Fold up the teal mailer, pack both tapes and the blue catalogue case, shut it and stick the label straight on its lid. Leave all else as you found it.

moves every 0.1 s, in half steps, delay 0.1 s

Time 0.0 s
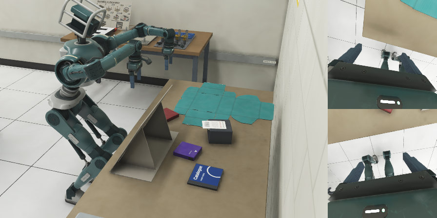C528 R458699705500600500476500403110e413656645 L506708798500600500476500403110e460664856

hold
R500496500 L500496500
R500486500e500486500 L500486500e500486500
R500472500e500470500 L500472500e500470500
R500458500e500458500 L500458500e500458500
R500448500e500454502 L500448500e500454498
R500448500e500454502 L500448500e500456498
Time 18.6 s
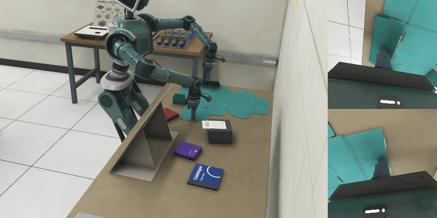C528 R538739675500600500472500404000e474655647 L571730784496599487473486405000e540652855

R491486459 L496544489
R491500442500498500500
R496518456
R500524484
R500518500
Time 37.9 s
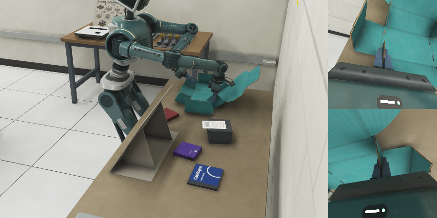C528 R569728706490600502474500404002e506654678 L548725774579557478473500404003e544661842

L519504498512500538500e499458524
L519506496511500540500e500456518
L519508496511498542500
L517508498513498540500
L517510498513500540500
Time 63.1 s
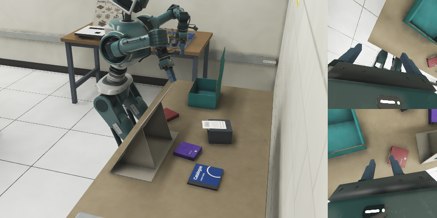C528 R510698707535586464467476409042e489621660 L527682795500600500500500400110e517636872

B502463472
B503462471
B503462470
B503464471
B502466473
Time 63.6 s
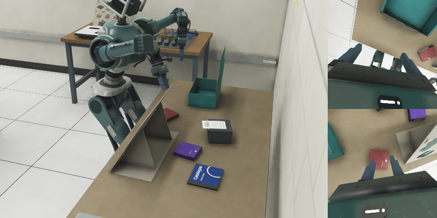C528 R498698681531587461458476413042e473621636 L525682767500600500489500401110e523636844

B502468476
B502472479
B502476482
B502481485
B502486490
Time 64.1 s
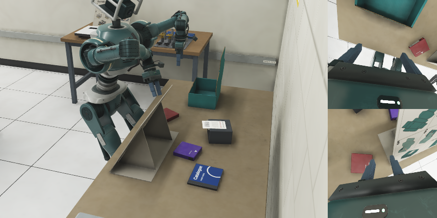C528 R487698662528587458451476416042e458621619 L521682746500600500481500402110e525636822

B501492494
hold
B502496496
B504491492
B506484487
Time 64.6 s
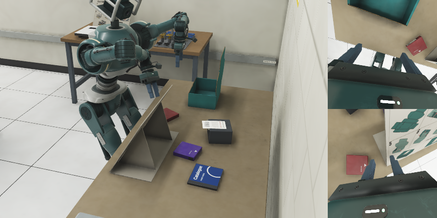C528 R485698658527586458449475417042e454621614 L520682741500600500479500402110e526636815

B508479483
B510473479
B511469476
B512466473
B513464471
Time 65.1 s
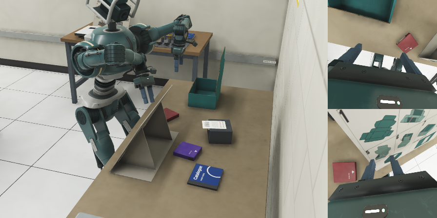C528 R477698640524586456443476421042e444621600 L518682720500600500472500404110e529636796

B514463470
B514462469
B514462469
B513464471
B512466473
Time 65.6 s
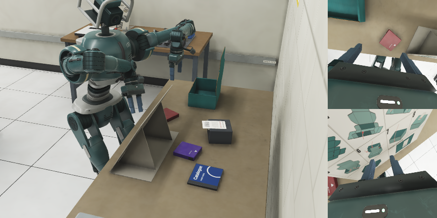C528 R463698615519586454435476428042e426621579 L512682689500600500462500408110e532636765

B511470476
B510474478
L500500500 B508479482
B506484487
B504489492
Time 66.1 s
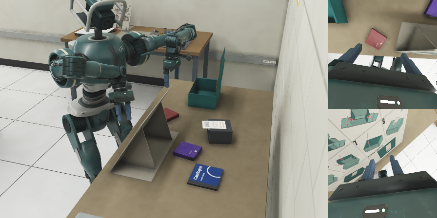C528 R451698597515587452429476433042e410621564 L506682668500600500455500411110e531636740

hold
hold
hold
hold
hold
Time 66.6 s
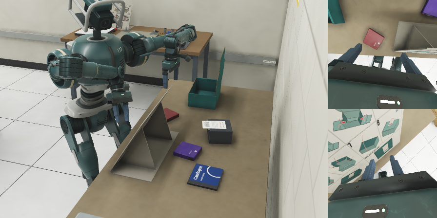C528 R449698596515586452429476434042e407621561 L505682666500600500454500411110e531636735

L537512490
L573524478
L583532462
L572532445
L557532429
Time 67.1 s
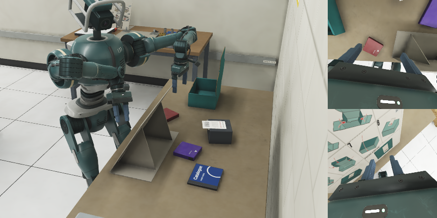C528 R449698596515586452429476434042e407621561 L518687660500600500454500411110e532638734

L546532418e521488427
L535532410e519488410
L529534402e516494405
L521536398e511500400
L517538397
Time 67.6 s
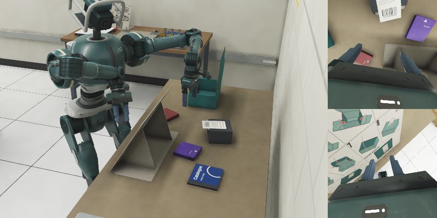C528 R449698595515586452429476434042e407621561 L529695638500600501454501411110e537636714

L509540397
L503544398
L494548402
L487554407
L478556415e477526415
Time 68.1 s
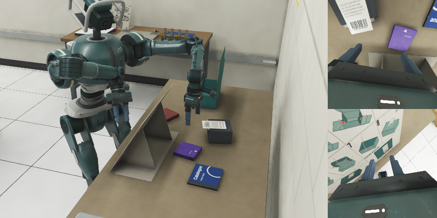C528 R449698595515586452429476434042e407621561 L530706612500600501454501411110e536640688

L477556423e473528420
L476556433e473532432
L480558446e474534443
L487568468e480536461
L494570488e489536483
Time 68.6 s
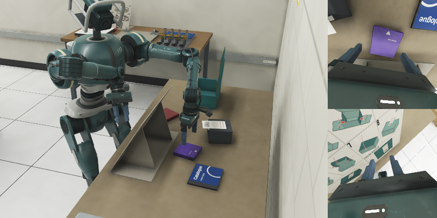C528 R449698595515586452429476434042e407621561 L525721595500600501454501411110e529648669

L500550500e497526497
Le500508502
hold
L498498500
L498502500
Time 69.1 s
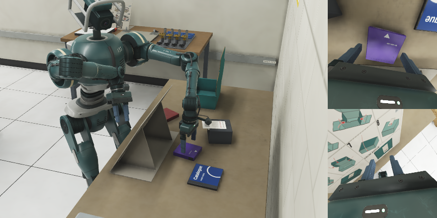C528 R449698595515586452429476434042e407621561 L525730595500600500454500411110e528653666

L497510495
L495520493
L495530493
L498534498
L500528500
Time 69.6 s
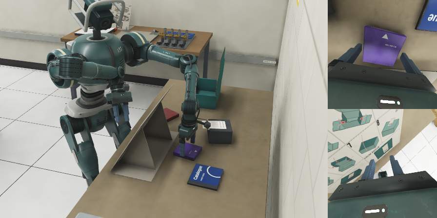C528 R449698595515586452429476434042e407621561 L524734594500600500454500411110e526655665

L500518500
L500508500
hold
hold
L500500500500500502460
L500500500500500502460
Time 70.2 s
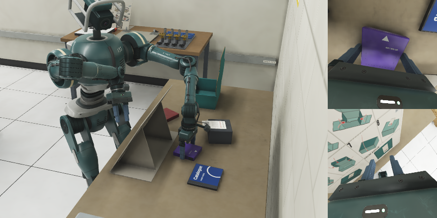C528 R449698595515586452429476434042e407621561 L524738594500600500454500411110e526658664

L500500500500500500460
L500500500500500500490
L500500500500500500490
L500500500500500500490
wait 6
L502500500
hold
hold
R500470500 L500486500
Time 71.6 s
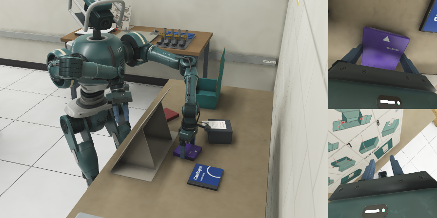C528 R449698595515586452429476434042e407621561 L524738594500600500454500411102e526658664

R500442500 L500468500
R500426502 L500444500
R500432502 L500426500e508454508
R500458500 L502412500
R500484500 L500404500
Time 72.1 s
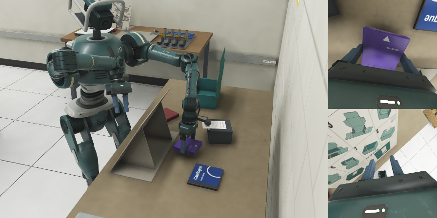C528 R449685596515586452429476434042e402614562 L524728594500600500454500411102e527652666

L500400500
R500500500 L500396498
L500392500e497446503
L500398500e495446505
L500434500
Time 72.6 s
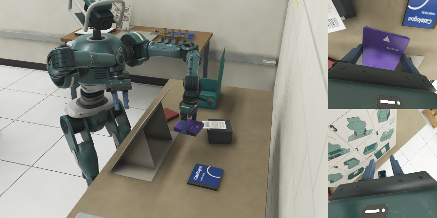C528 R449683596515586452429476434042e401613562 L524702594500600500454500411102e528640668

L498476500
hold
L500500500
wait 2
B500500504
B500500514
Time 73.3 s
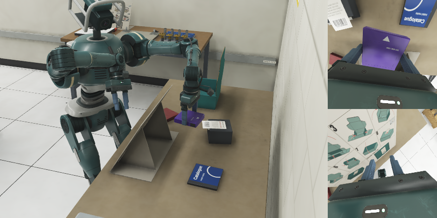C528 R449683596515586452429476434042e401613562 L524693594500600500454500411102e528635669

R500500500 B500501528
B499501543
B499501556
B499501566
B499501572
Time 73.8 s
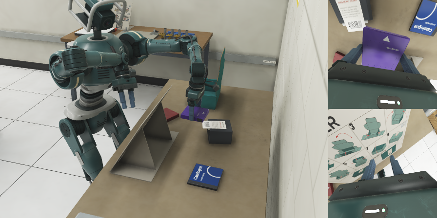C528 R458683601520586454437476426042e414613562 L533693608500600500464500407102e528635683

B499501575
B499500575
B500500571
B500501564
B500501554
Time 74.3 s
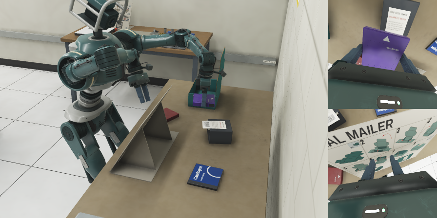C528 R476683617532586461458476412042e444613568 L546693643500600500490500400102e522635714

B499501541
B499500526
B500500511
hold
hold
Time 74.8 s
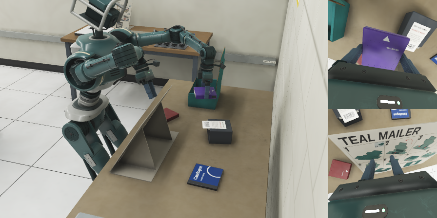C528 R483683626537586465470476408042e458613573 L549693662500600500503500400102e516635729

hold
hold
hold
hold
L500506543500504500500
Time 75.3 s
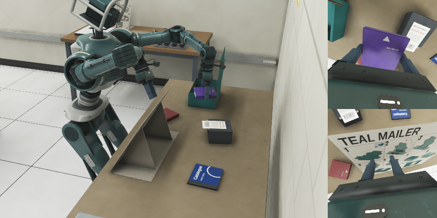C528 R483683626537586465470476408042e457613573 L550693661500600500503500400102e516635728

L503514585500508500500
L505518610500510500500
L504518608500510500500e483506593
L505516604500510500500e478504587
L507516604500510500500e472506584
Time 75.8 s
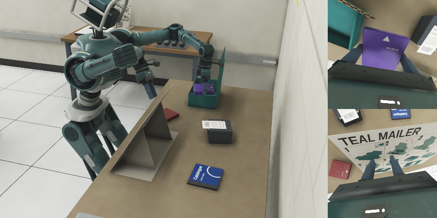C528 R483683626537586465470476408042e457613573 L550698684500600500496500400102e514637746

L511518605500510502500
L515518604502510502500
L517518603502510500500
L520520601500510498500
L523520598500510500500
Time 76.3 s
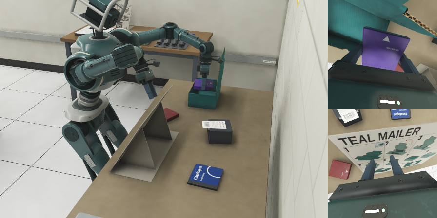C528 R483683626537586465470476408042e457614573 L554703711500600500486500401102e506641766

L526522594500510500500e472508541
L525524588500510500500e479504530
L522526583500510500500
L518530572500510500500
L515538559502510500500
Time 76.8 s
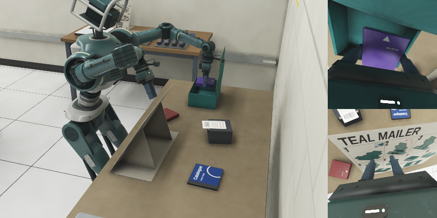C528 R483683626537586465470476408042e457614573 L560709734499600499477499403102e500643776

L511558533
L504580511
L500592498
L500588498
L498568500e509520488
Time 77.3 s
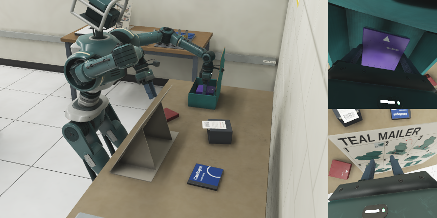C528 R483683626537586465470476408042e457613573 L562728740499600500474500404102e500650776

L498544500
L500522500
L500514500498500500510
hold
L498502500500500500500
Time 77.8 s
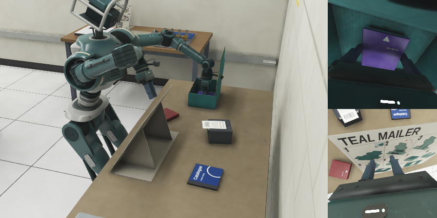C528 R483683626537586465470476408042e457613573 L562737740500600500474500403110e501654774

hold
hold
L500500500
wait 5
L500500498
hold
hold
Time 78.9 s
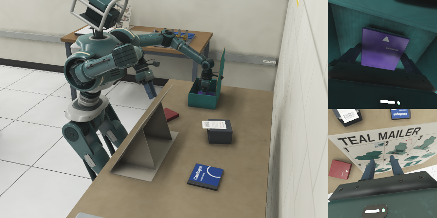C528 R483683626537586465470476408042e457613573 L562737740500600500474500403110e501654774

hold
L500480500
L500458500
L502428500
L496414499500498500500
L480420481500486500500
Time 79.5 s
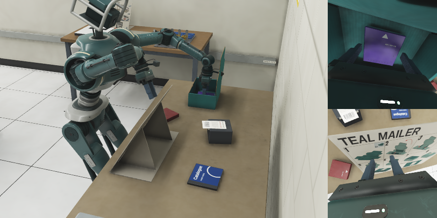C528 R483683626537586465470476408042e457613573 L562729740500600500474500404110e500651775

L459440462500472500500e486474515
L443460446502466500500e489480512
L432472437500464500500e492486508
L424484429500464500500e495490505
L419492424500464502500e503492497
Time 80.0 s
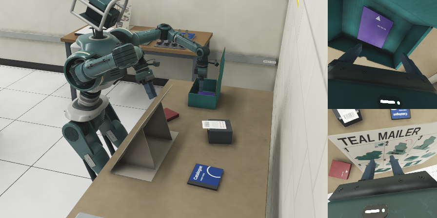C528 R483683626536586465470476408042e457613573 L551715729501600500496500400110e497646779

L416498421500464502500e511496486
L416502419500464502500e517500481
L414506419500464500500e523500472
L414508419500464500500e529498464
L414510421500464500500e533498454
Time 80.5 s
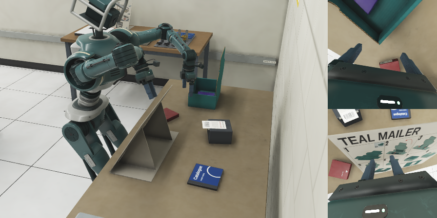C528 R483683626536586465470476408042e457613573 L529714709500600500528500404110e500644776

L417512423498462502500e534500448
L422516427498462500500
L428518430500464500500
L436522440500464502500
L450528451498466502500
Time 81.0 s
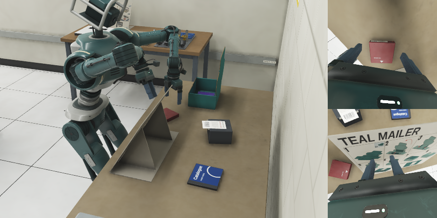C528 R483683626536586465470476408042e458613573 L508718689500600501557500418110e509645762

L471550473498478500500
L490566491e508530475
L498548500500498500500
L500518500
hold
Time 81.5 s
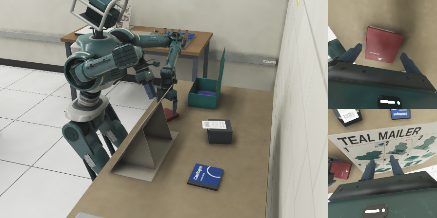C528 R483683626536586465470476408042e457614573 L501730682500600500569500428110e513652753

hold
L498510498
L497520495500498500500
L497530497
L500534498
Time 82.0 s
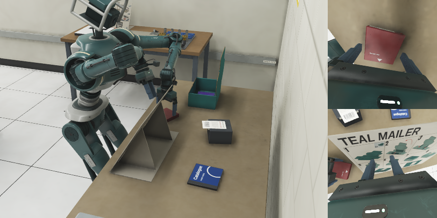C528 R483683626537586465470476408042e457613573 L501732682500600500570500428110e513653752

L500528500
L500518500
L500508500
hold
L500500500
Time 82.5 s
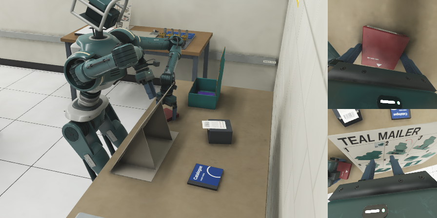C528 R483683626537586465470476408042e457613573 L501738682500600500570500429110e513656751

L500500500500500500460
L500500500500500500460
L500500500500500500460
L500500500500500500490
L500500500500500500490
L500500500500500500490
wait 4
L500486500
